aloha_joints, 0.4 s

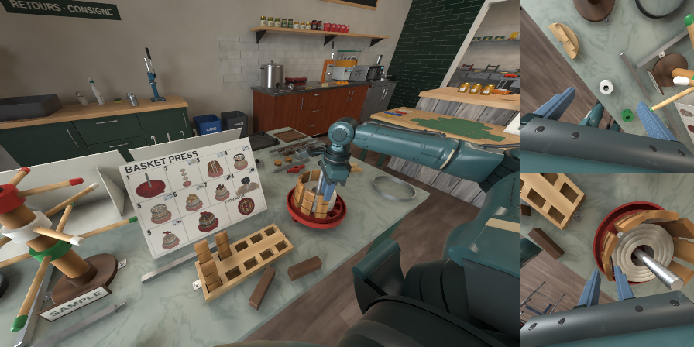R joints 114 88 -113 110 91 -91 -33, 365 -445 159, 0 0 -100, 81 -58 -1, 26. L joints 135 86 -117 117 -78 105 -105, 339 399 254, 0 0 -100, 68 -74 0, 110. Torso joints 403. Base. Camera 105 -45 529, 71 -42 -57, -51 -86 0
[2.361, 1.496, -2.038, 2.044, -1.366, 1.832, -1.835, 1.00, 1.985, 1.536, -1.965, 1.918, 1.595, -1.586, -0.569, 0.23, 0.403, 0.000, 0.000, 0.000]

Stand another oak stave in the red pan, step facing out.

[2.360, 1.496, -2.038, 2.045, -1.367, 1.832, -1.835, 1.00, 2.057, 1.351, -2.002, 2.020, 1.683, -1.572, -0.449, 0.27, 0.403, 0.000, 0.000, 0.000]
